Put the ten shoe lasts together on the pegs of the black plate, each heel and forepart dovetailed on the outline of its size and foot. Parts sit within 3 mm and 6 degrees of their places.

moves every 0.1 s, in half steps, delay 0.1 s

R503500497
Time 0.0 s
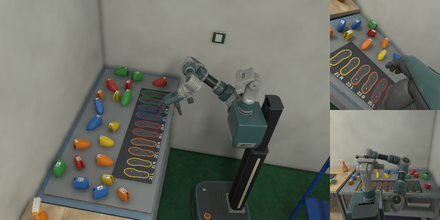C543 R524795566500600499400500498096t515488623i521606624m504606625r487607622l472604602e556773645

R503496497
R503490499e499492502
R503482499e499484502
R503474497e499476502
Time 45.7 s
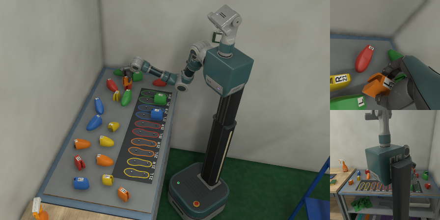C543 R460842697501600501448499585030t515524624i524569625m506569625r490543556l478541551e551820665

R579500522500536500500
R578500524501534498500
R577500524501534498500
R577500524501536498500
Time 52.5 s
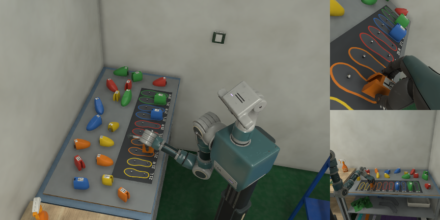C543 R500860561504600502515497599030t516523624i523569625m506569626r490543556l478541551e570825500

R501514498
R501514498
R501510498e502500507
R501506498
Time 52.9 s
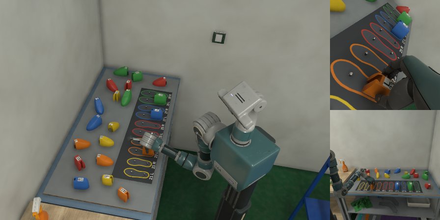C543 R500864561504600502515497599030t516523624i523569625m506569626r490543556l478541551e571825500

hold
R501500498
hold
hold
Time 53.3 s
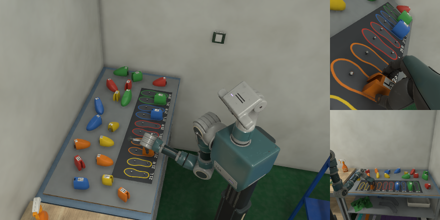C543 R500865562504600502515497599030t515523624i523569625m506569626r490543556l478541551e571825500

Rt501518495i499490498m500491497
R501498498t499500500i500499500m500499500
Rt500499500i500501500m500501500
R501494498t500499500i500502500m500502500
R503470499t500499500i500502500m500502500
R499442496t500498500i500503500m500503500
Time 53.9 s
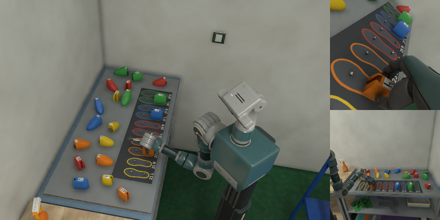C543 R500864562504600502515497599035t515521624i523571626m506570626r490543556l478541551e571825500

R483430483501498503500t500494500i500506500m500506500r500499504l500500502
R460432469501498504500t500498500i500502500m500503500l500499503
R441450453500496506500t500495500i500506500m500506499r500498507l501498506e450502497
R428474442501496509500t500494500i500507500m500507499e449502488
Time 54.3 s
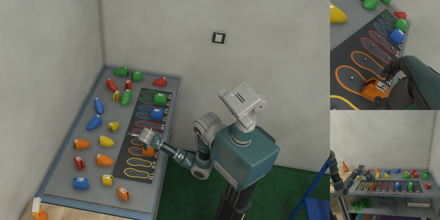C543 R496851558502600503514497599043t515517624i523576626m506575626r490542559l478541553e567825501

R421490437501496509500r499500503l500500503e448502479
R421498435500494511500r500500502l500500502e445500476
R421500435500494511500r500500502l500500502e448498474
R421500437500496511500e446496474
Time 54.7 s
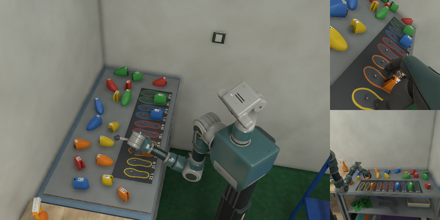C543 R479848545495600503510497599055t515512624i523582626m506582625r490541564l478540558e556825496

R421498437500496511500e446494474
R423498438498494510500r500499501e446492474
R423500438498494510500e446488474
R423500438500496511500e446486474
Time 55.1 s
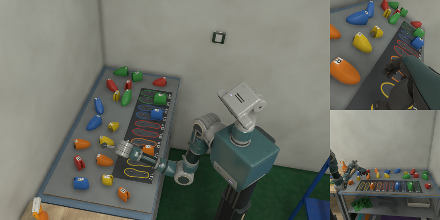C543 R460848532488599503507498600056t515511624i523583626m506582625r490541565l478539559e544824490

R423498438500496511500
R423498438498494510500
R423498438498494510500e446478480
R423498436500496511500e445478504
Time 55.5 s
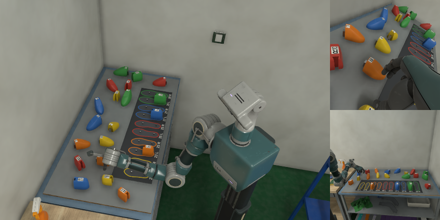C543 R442848518481598502503498600056t515511624i523583626m506582625r490540566l478539559e532821484

R423502436500496511500e443476522
R428508442498494510500e443472509
R444516456497496508500
R464520470498498506500
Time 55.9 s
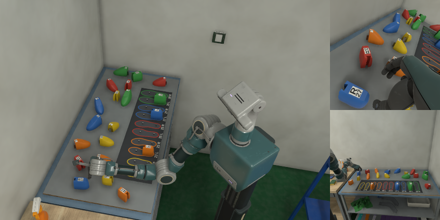C543 R424849505474596502500498600056t515511624i523583626m506582625r490540566l478539559e520815485

R487512484
R499502496
hold
hold
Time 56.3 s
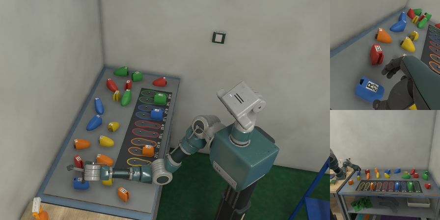C543 R419853501471596501499498600056t515511624i523583626m506582625r490540566l478539559e517813483

hold
hold
R506498502
R505498504
hold
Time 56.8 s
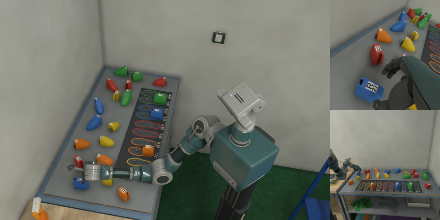C543 R419853501471596501499499600056t515511624i523583626m506582625r490540566l478539559e517813483

hold
R503498499
R503502499
R496520499
R492540499499500502500
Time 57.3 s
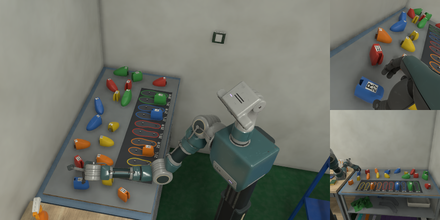C543 R419854501471596501499499600056t515511624i523583626m506582625r490540566l478539559e517813483

R487550500
R485550499t500503500i500498500m500497500
R488540498t500509500i500492500m500492500
R494526498t500512500i500489500m500488500
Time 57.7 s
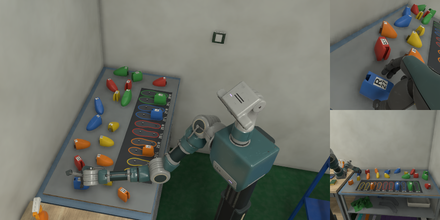C543 R415864501471596501499499600054t515512624i523582626m506581625r490540566l478539559e514811483

R501510498t500511500i500488500m500488500
Rt500510500i500488500m500489500
R504500499t500505499i500496499m500498499
Rt502520495i499492497m500494497r500500498l500500498
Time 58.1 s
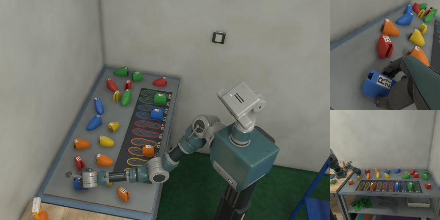C543 R415867501470596501499499600037t515519625i524571627m506570626r490540566l478539559e513810483

R503498499t503534488i498486495m499489494r500500497
R502482501t503535487i498483495m499486494l501500497
R504458501t503535488i498480495m499482494r500500497
R504426501r500500497l501501498
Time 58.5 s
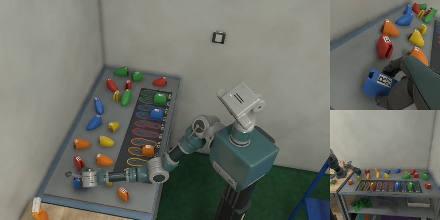C543 R415865501471596501499499600035t515522624i524573625m506572625r490540563l479539557e513810483

R509402505l501501498
R521404525r500500497l500500498
R537426552t504535487l500500498
R548456573500502500500e528522544
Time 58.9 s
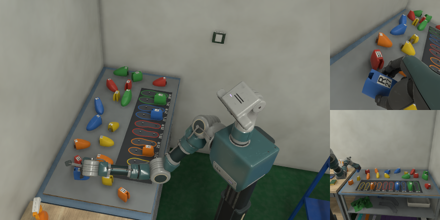C543 R417846505471596501499499600035t515522624i524572626m506571625r490540560l479540554e514812484

R556478584500504500500r500501498l500501498e537524552
R559492590e543522552
R560496588502502501500e544518548
R560498588502504501500r499501499l500501499e545516546
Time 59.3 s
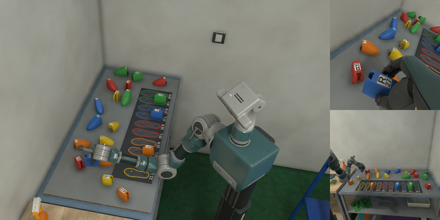C543 R429842524471596501501499600035t515522624i524572626m506571625r491541558l479541552e523817494

R560498588e542512547
R557498589500504500500e542510547
R559498590t505535487r500501499
R560498588502504501500
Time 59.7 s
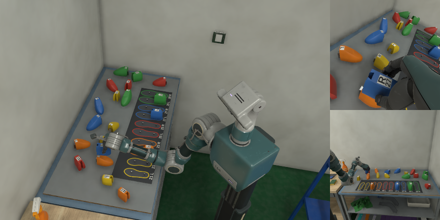C543 R442842543470596502504499600035t515522624i524572626m506571625r490541557l478542551e534820504

R560498588
R560498588
R560496588500504500500e539496544
R560498588e539494544
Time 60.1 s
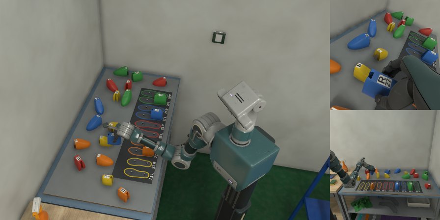C543 R454842562470595503505499600035t515522624i524572626m506571625r490542556l478542551e544821512

R560498588502504501500e536492541
R560498588502504501500e535490538
R558496587
R558496587502502501500
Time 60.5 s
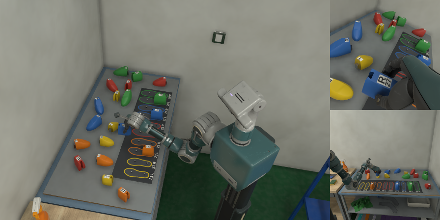C543 R467842582470595504508499600035t515522624i524572626m506571625r490542556l478542551e553820521

R560498588502504501500
R560498588500504500500
R558498587500504500500e525480543
R558498587
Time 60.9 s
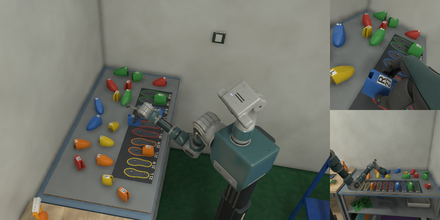C543 R479841601470595504510499599035t515522624i524572626m506571625r490542556l478542551e559817528

R558498587502504501500
R558498587
R558498587503504499500
R558496587
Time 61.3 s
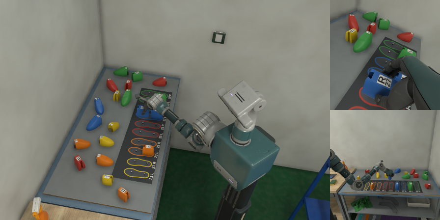C543 R492842621470595505512499599035t515522624i524572626m506571625r490542556l478542551e564813536

R556496584500504500500
R556498586
R558500587502504501500e504458548
R556506584
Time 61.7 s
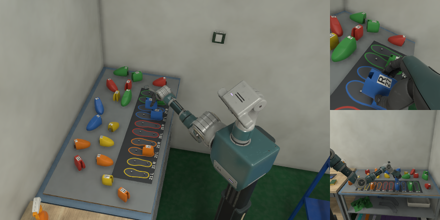C543 R505841641470595505514499599035t515522624i524572626m506571625r490542556l478542551e566806545

R554516579502504501500
R541544562
R528570540
R513570516503502499500
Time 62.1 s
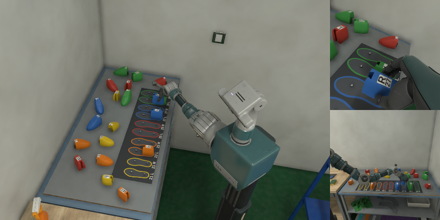C543 R515849657469595505516500599035t515522624i524572626m506571625r490542556l478542551e565798554

R502554501
R498528493
hold
R502498494
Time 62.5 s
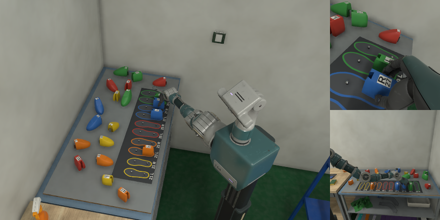C543 R516859658470595507517498599035t515522624i524572626m506571625r490542556l478542551e561797555

hold
R499498496
R499502491
R498506489
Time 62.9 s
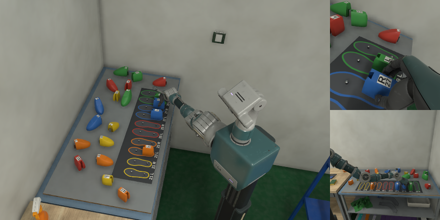C543 R516859658470595507517498599035t515522624i524572626m506571625r490542556l478542551e561797555

R500510489
R500510494
R501512496500498500500
R499510496
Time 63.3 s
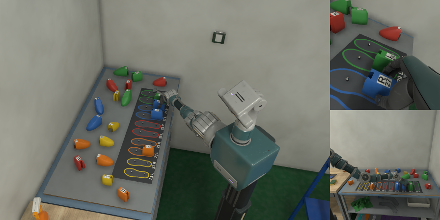C543 R516862657470595507517498599035t515522624i524572626m506571625r490542556l478542551e560798554

R499508496
R499504496
R499500496
hold
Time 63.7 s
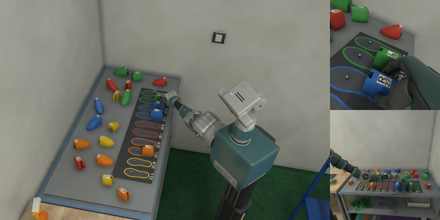C543 R516864657470595506516499599035t516522624i524572626m506571625r490542556l478542551e559797555

hold
Rt501518496i499490498m500491497
R499496496t499500500i500499500m500499500
Rt500499500i500501500m500501500
R499490496t500499500i500502500m500502500
R500466494t501499500i500502500m500502500
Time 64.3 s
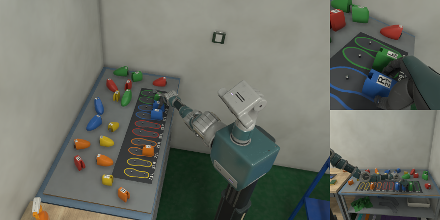C543 R516864657470595506516499599039t515519625i524574626m506572626r490542556l478542551e559797555

R496440492t501498500i500503500m500503500
R477430477499494496500t500494500i500506500m500506500r500499503l500498502
R450434461498486493500t499498500i500502500m500502500l501498503
R428456446499482491500t499494500i500505500m500506500r500497505l501498506
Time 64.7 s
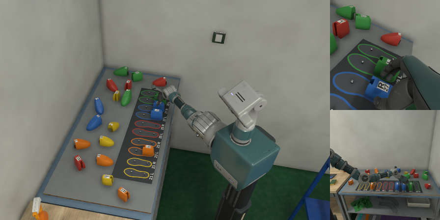C543 R512852654471596505513498599047t516516625i524578626m506577626r490541558l478541552e563798553

R416478438498480489500t500495500i500504500m500505500r500499506
R411492434498478487500
R413494436500476487500t500498500r500501503l500500502
R413498434500476489500r500500502l500500502
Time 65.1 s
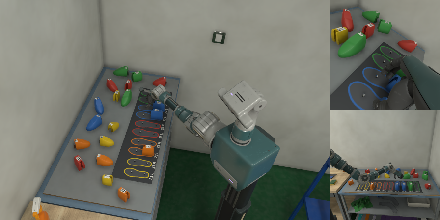C543 R495848642480598501497499600056t515511625i524582626m506582626r490540564l479539558e560800551

R413498434500478489500r500500502
R413496434500478487500
R413496434500478487500
R413498434502478488500
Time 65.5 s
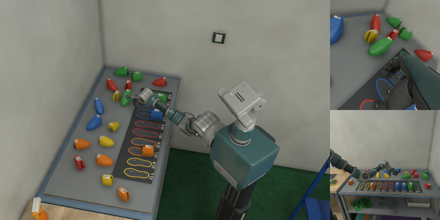C543 R476848628489599498480500598057t515511625i524582626m506582626r490540566l479539559e552801550

R413500434502478488500
R413500434502478488500
R419504436503478491500
R438512450503482492500
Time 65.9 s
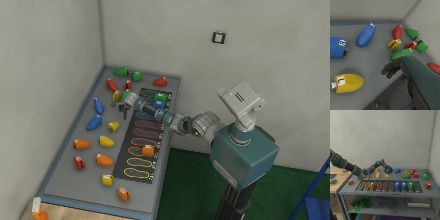C543 R457848615499600499465500594057t515511625i524582626m506582626r490540566l479539559e541800549

R459518466502488494500
R481510482
hold
R503498499
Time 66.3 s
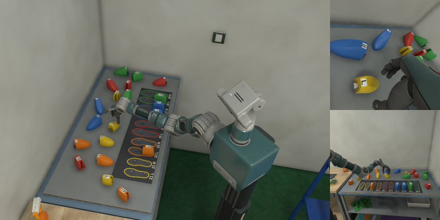C543 R449851609503600501458500591057t515511625i524582626m506582626r490540566l479539559e533799547

hold
hold
B497497500
B493493500
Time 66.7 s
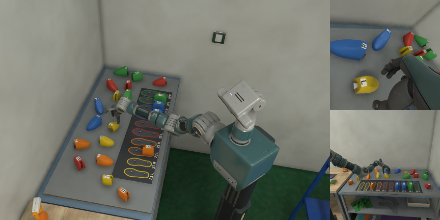C543 R449851609502600501458500591057t515511625i524582626m506582626r490540566l479539559e533799547

B488488500
B483484500
B478479500
B474475500
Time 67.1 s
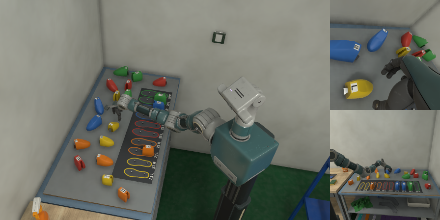C543 R450851617502600501458500591057t515511625i524582626m506582626r490540566l479539559e534798553

B470472500
B467468500
B464465500
B461462500
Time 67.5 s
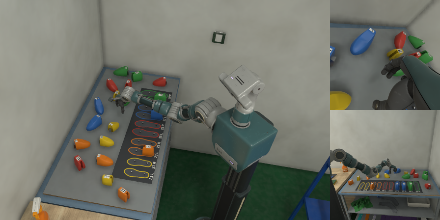C543 R454851635502600501458500591057t515511625i524582626m506582626r490540566l479539559e537798570

B458460500
B457458500
B455457500
B454456500
